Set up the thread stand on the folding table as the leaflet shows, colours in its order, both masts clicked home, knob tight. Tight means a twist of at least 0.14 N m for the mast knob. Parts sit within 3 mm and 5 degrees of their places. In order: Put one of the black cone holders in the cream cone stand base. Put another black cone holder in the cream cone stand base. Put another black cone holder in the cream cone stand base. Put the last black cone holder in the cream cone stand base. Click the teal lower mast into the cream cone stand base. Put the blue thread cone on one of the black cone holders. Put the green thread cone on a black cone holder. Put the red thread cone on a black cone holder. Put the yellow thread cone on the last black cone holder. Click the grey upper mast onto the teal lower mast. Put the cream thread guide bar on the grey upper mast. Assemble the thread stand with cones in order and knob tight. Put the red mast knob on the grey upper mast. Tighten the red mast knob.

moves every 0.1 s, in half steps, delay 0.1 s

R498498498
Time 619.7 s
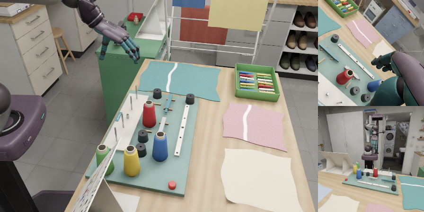C538 R466606450500600500600500497096t515488623i521606624m504606625r487607622l472604602e357539417

hold
Ri501500500r500489501l500498501
Ri502500500m501500500r500458494l502476507
Ri502500500m502500500r502437467l506446496
Rm502500500r503450448l507439468
Rl505462455
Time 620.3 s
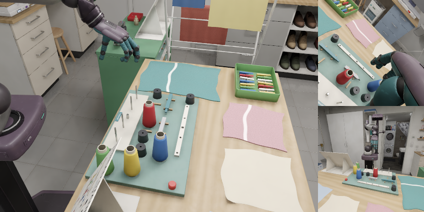C538 R466605451500600500600500497096t515488623i523605624m506606625r489543590l477549597e357539417

R500500498l501489465
Rl500500486
Rr500501495l501500495
Rl501501497 B500504500
Rl500501497 B498515500
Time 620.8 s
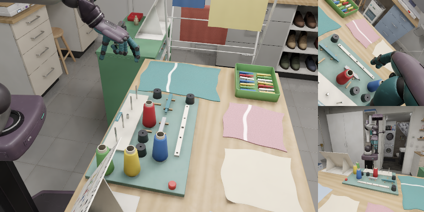C538 R466606451500600500600500497096t515488623i523606624m506606625r490540567l479538561e357539417

Rr500500499l500501499 B497530501
B495543502
B495553502
B494560501
B494561501
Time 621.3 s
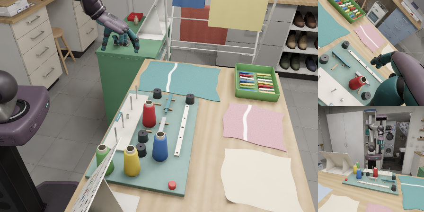C538 R464606474500600500600500498096t515488623i523606624m506606625r490540566l479539560e355539440

B494558502
B495551502
B496542501
B497528501
B498513500
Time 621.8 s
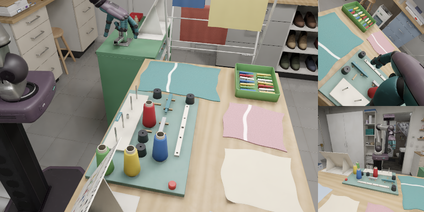C538 R462606500500600500600500498096t515488623i523606624m506606625r490540566l479539560e353539465

hold
hold
hold
R498500504
hold
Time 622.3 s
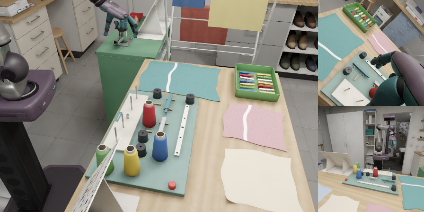C538 R462606500500600500600500498096t515488623i523606624m506606625r490540566l479539560e353539465

hold
hold
R500500498
R508504499500498500500
R524512504502494502500
R547524507502488504500
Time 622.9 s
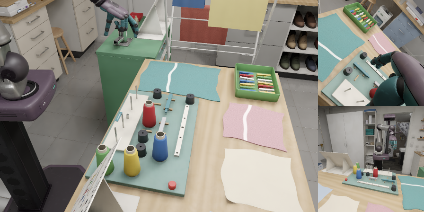C538 R463606501500600500600500499096t515488623i523606624m506606625r490540566l479539560e354539466

R569538509504482504500
R591550509504478504500
R605562504504478502500
R614572499502478500500e623516526
R614578493502480498500e621522526
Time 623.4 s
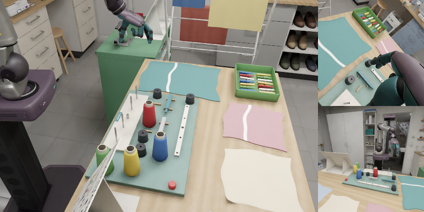C538 R480616502497600502599503513096t515488623i523606624m506606625r490540566l479539560e374539469

R605576487499482494500e609526527
R587568487497486494500e593526523
R565554485497490494500e568522517
R539534490497494494500e543516510
hold
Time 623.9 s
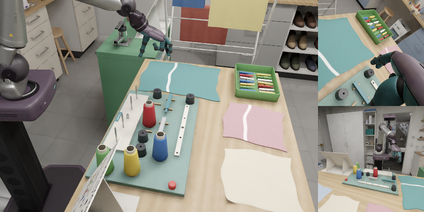C538 R498629500499600500597501522096t515488623i523606624m506606625r490540566l479539560e391544473

hold
hold
R498500498500500500500
hold
Rt500501500i500499500m500499500
R498504498
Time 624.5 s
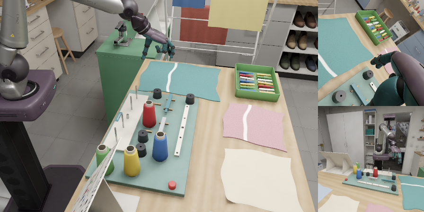C538 R499630500500600500597500523096t515488623i523605624m506606625r490540566l479539560e392544473

R498510498t500503501i500497501m500497500
R498520498t500503501m500497500
R498530496t500505501i501495501m500497500
R498538496t500508502i500495501m500498500l500500499
R498542496t500503500i500498500m500498500
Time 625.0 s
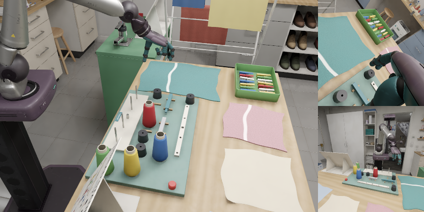C538 R499634500500600500597500523092t515494625i524599626m506602625r490540566l479539560e394545473

R498542498t500503500i500497500m500495500
R496542498t500502499i500497499m500495500
R496542498t500503500i500496500m500495500
R496544498t500503500i500499500
R498544496t500518501i500492501m500490500r500500498l500500499
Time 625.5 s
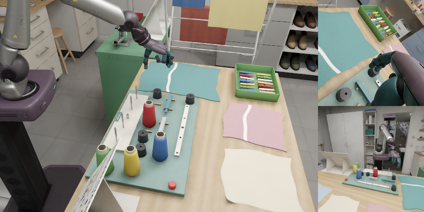C538 R498643500500600500597500523081t515499625i523595626m506596625r490540566l479539559e397547474

R498544496t500504500i500496500m500495500r499500500l500500501
R498542496t500502499m500495500r500500501l500500501
R498542498t500499499i500498499m500496500r500500501
R498544498i500496500
R498544498t500505500i500495500m500495500
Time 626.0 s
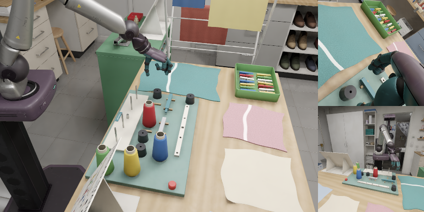C538 R498652500500600500597500523066t515507624i523588625m506587625r490540566l479539560e402549475

R496544496i500495500m500496500
R496542496t500507500i500497500r500500499l500500499
R498544496t500502500i500498500m500498500r500500499l501500500
R498546498t500508500i500496500m500496500l500500499
R498544498t501519497i500489499m500489498r500500497l500500498
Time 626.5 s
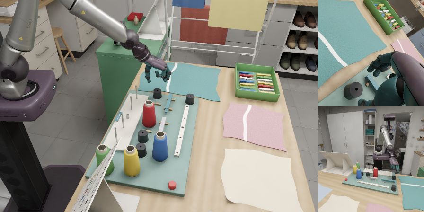C538 R498661499500600500597500523054t515514624i523583625m506582625r490540566l479539559e407552475

R496544498t500501500i500499500m500499500r500500501l500500501
R498530498t500494500i500501500m500501500r500500501l500500501
R498518498
hold
hold
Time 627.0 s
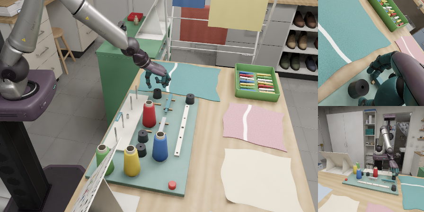C538 R498667500500600500597500523050t515514624i523580625m506579625r490540566l478539560e410554476

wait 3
R498498496
R495496494
hold
hold
R498498498
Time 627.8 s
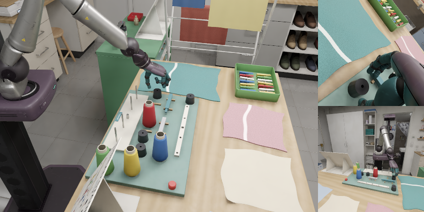C538 R498667499500600500597500523051t515514624i523580625m506579625r490540566l478539560e410554476

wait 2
R500512500
R500528500500498500500
R500542500
R500548500
R498542500
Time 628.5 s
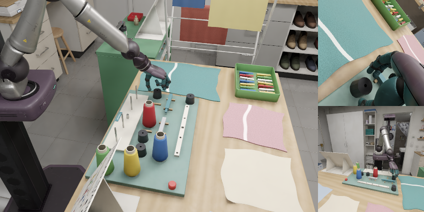C538 R498672499500600500597500524051t515514624i523580625m506579625r490540566l478539560e413556476

R498532498
R498520498
hold
hold
Rt500506500i500494500m500495500
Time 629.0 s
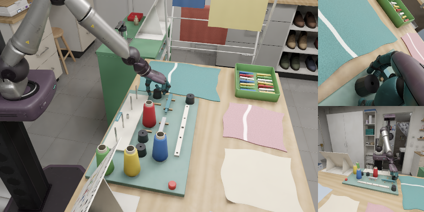C538 R498677499500600500597500524051t515514624i523580625m506579625r490540566l478539560e416558476

Rt500512500i500488500m500489500
Rt500508500i500492500m500492500
Rt500505500i500499500m500499500
Rt500510498i500498499m500498499r500500497l501500498
Rt501516496i499494498m500494497
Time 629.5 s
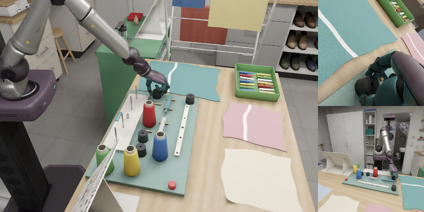C538 R498677499500600500597500524035t515523624i524572625m506573625r490540565l478539559e416558476

R498494498i499492499m500492498r500500497l501501497
R498480498t501514497i499491499m500491498r500500497
R496462498r500500497l501500498
R487434495r500500497l500500498
R473410489500502500500t501515497r500500497l500500498
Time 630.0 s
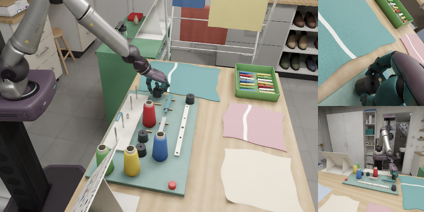C538 R498672499500600500597500524032t515524624i523571625m506571625r490540560l479540555e413556476

R450400479
R429404471t501510498i500495499m500495499r500501497l500501498
R412412467500502500500l500501498
R406422465t501512497m500494498l500501498
R410446467500504502500t501514497i499493499m500493498r499501499
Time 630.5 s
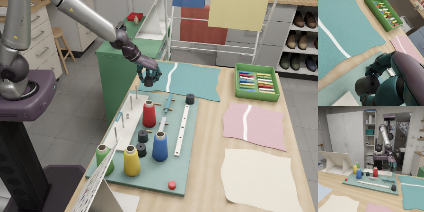C538 R485654495500600500597500522033t515524624i524571625m506571625r490541557l478541552e393545471

R423474470t502516496i499493498m500492497l500501499
R447504477r500502499
R471520487t502514497m500493498
R487520493t501510498i499495499m500495499
hold
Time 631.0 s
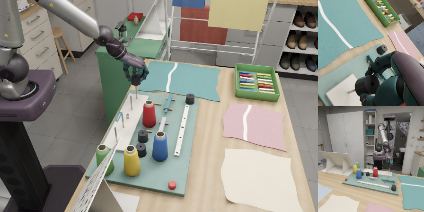C538 R475653491500600500598500521032t516524624i524571625m506571625r490543556l478542551e385542469

hold
Ri499495499
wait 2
R498502500498500498500
R498508502496500498500
R498514502
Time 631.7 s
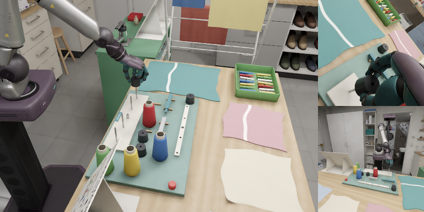C538 R475654491500600499598501521033t516523624i524571625m506571625r490543556l478542551e385542470

R498520500
R498530498498500498500
R498542498
R498558498
R498570498
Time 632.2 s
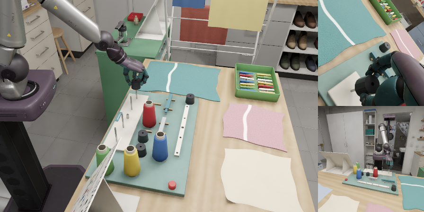C538 R475660491500600497598500521033t516523624i524571625m506571625r490543556l478542551e390544473

R498572498
R498564498
R498548498
R496532498
hold
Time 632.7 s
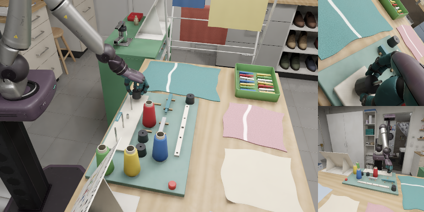C538 R475672491500600497598500521033t516523624i524571625m506571625r490543556l478542551e400548474

hold
R498502498
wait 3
Rt500505499i500498500m500497499
Rt500501500i500500501m500499500
Rt500498500i500502500m500502500
Rt500496500i500504500m500504500
Rt500491500i500508499m500508500r500499502l500499501
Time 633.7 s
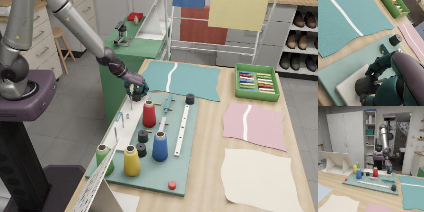C538 R475674491500600497598500521036t515522624i524573626m506573625r490543556l478542551e401548474

Rr500497503l500500503
Rt500495500i500504500r500498506l500499503
Rm500501500r500499504l501498506
R498486498
R498466498r500500502l500500503
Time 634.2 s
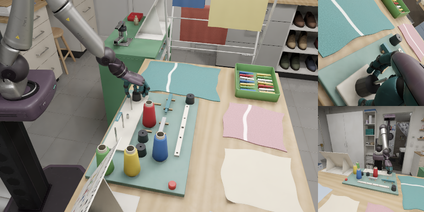C538 R475674491500600497598500521051t515514624i524580625m506580626r490541561l478540556e401548474

R498432498l500500502
R500398498r500500502
R510374497r500500502
R530368497502502500500r500500502
R560392496r500500502
